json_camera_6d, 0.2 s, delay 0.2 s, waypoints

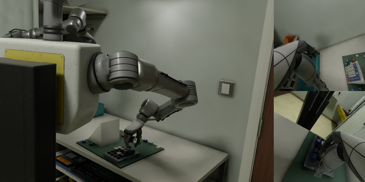R -22 298 1357, -7 98 20, -78 7 -62, 11, tips 17 31 122, 18 71 124, 7 47 79, -11 44 71. L -260 -181 1409, -7 98 20, -32 17 -93, 104, tips 9 10 133, 25 -112 135, 6 -113 135, -11 -113 131. Base. Camera 621, 7 -98 -20
{"right": {"position": [-0.022, 0.298, 1.357], "rotation": [0.625, 0.200, -0.755, -0.778, 0.075, -0.624], "gripper": 0.011, "thumb": [0.017, 0.031, 0.122], "index": [0.018, 0.071, 0.124], "middle": [0.007, 0.047, 0.079], "ring": [-0.011, 0.044, 0.071]}, "left": {"position": [-0.260, -0.181, 1.409], "rotation": [0.944, 0.129, -0.303, -0.322, 0.170, -0.931], "gripper": 0.104, "thumb": [0.009, 0.010, 0.133], "index": [0.025, -0.112, 0.135], "middle": [0.006, -0.113, 0.135], "ring": [-0.011, -0.113, 0.131]}, "base": [0.000, 0.000, 0.000]}

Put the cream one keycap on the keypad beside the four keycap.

{"right": {"position": [-0.019, 0.281, 1.418], "rotation": [0.207, 0.210, -0.956, -0.976, -0.021, -0.216], "gripper": 0.013, "thumb": [0.017, 0.030, 0.122], "index": [0.018, 0.072, 0.124], "middle": [0.007, 0.047, 0.080], "ring": [-0.011, 0.044, 0.070]}, "left": {"position": [-0.261, -0.181, 1.408], "rotation": [0.944, 0.129, -0.303, -0.322, 0.172, -0.931], "gripper": 0.104, "thumb": [0.009, 0.010, 0.133], "index": [0.025, -0.112, 0.135], "middle": [0.006, -0.113, 0.135], "ring": [-0.011, -0.113, 0.131]}, "base": [0.000, 0.000, 0.000]}
